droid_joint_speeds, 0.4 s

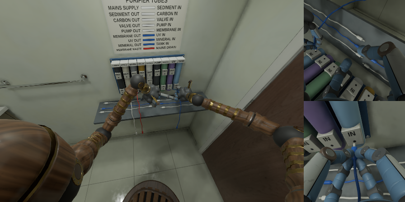R joints 39 75 -102 97 14 -32 -140, 901 -21 994, 79 46 -41, -7 -59 -80, 8, tips 0 -14 179, 15 1 180, 0 14 179, -13 0 179. L joints 40 38 -52 125 44 -105 41, 681 123 1040, 44 -35 -83, -89 -5 -45, 25, tips 0 22 179, 146 0 157, 0 -22 178, -146 0 157. Torso joints 337. Base. Head 15 44. Camera 117 21 1586, 69 19 -70, 26 -97 0

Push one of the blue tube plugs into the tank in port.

[-0.07, 0.02, 0.01, -0.09, 0.02, 0.00, 0.01, 1.00, 0.000, 0.000, 0.000, 0.000, 0.000, 0.000, 0.000, 0.000, 0.000, 0.000, 0.000, 0.000, 0.00, 0.00, 0.00, 0.00, 0.00, 0.00, 0.00, 0.87, 0.000, 0.000, 0.000, 0.000, 0.000, 0.000, 0.000, 0.000, 0.000, 0.000, 0.000, 0.000, 0.000, 0.000, 0.000, 0.000, 0.00, 0.00]
